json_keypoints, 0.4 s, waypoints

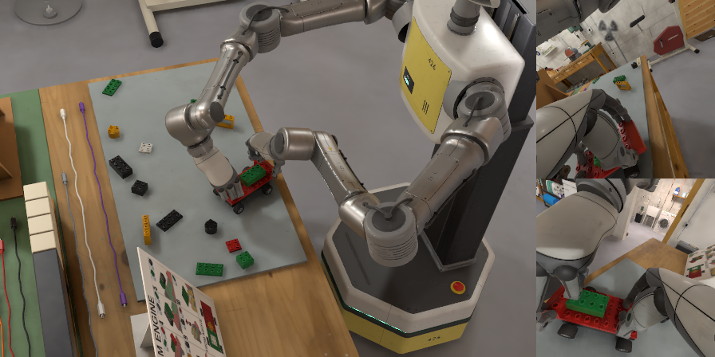R 631 55 55, -27 -12 -96, -27 96 -4, 0, tips 18 39 123, 19 63 124, 7 47 80, -11 43 71. L 527 6 70, -4 -8 -100, -39 92 -6, 54, tips 13 -15 134, 26 -83 135, 6 -88 136, -11 -47 60. Base. Camera 951 1218 1518, -22 -61 -76, -96 29 4
{"right": {"points": [662.7, 69.5, 170.0, 633.4, 45.7, 55.6, 628.0, 64.9, 54.8], "thumb": [17.8, 39.4, 122.5], "index": [18.7, 62.7, 123.9], "middle": [6.9, 46.9, 80.3], "ring": [-10.7, 43.4, 71.1]}, "left": {"points": [531.9, 15.8, 189.3, 512.9, 40.5, 67.7, 541.9, -27.7, 71.9], "thumb": [12.8, -15.1, 133.9], "index": [25.8, -82.7, 134.9], "middle": [6.3, -88.4, 135.8], "ring": [-10.9, -46.8, 60.4]}, "base": [0.0, 0.0, 0.000]}

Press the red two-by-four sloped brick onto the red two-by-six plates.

{"right": {"points": [662.3, 68.8, 164.9, 633.1, 43.0, 50.8, 627.0, 64.8, 49.7], "thumb": [17.6, 39.1, 122.5], "index": [16.9, 69.1, 127.6], "middle": [6.0, 46.9, 80.0]}, "left": {"points": [532.0, 15.4, 187.9, 516.1, 33.5, 66.7, 538.8, -20.7, 69.9], "thumb": [15.7, -51.8, 124.9], "index": [23.8, -67.4, 132.1], "middle": [6.6, -67.0, 130.4], "ring": [-10.9, -46.9, 60.4]}}
